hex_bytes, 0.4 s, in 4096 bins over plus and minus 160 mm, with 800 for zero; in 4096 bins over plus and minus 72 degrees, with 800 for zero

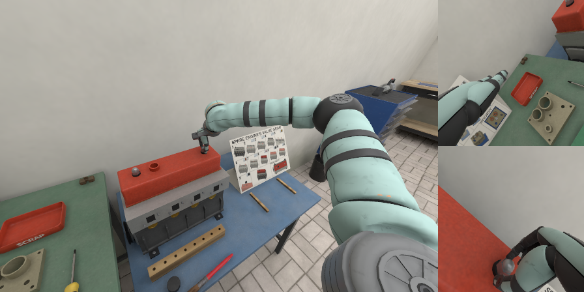R -42 379 537, 1 100 0, -44 0 90, 15, tips 13 20 104, 13 59 105, 5 36 62. L -489 315 61, 0 100 -1, 36 -1 -93, 25, tips 46 -87 63, 22 -120 81, 4 -129 86. Base. Head -34 30. Camera 1423, 3 56 83, 100 -5 0

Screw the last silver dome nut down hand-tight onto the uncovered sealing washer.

7FB80F80280F7F22D3DA37FE82D7FF8027C08008008008007FB7FB804800800800B29800800800800800800800800800800800800800800
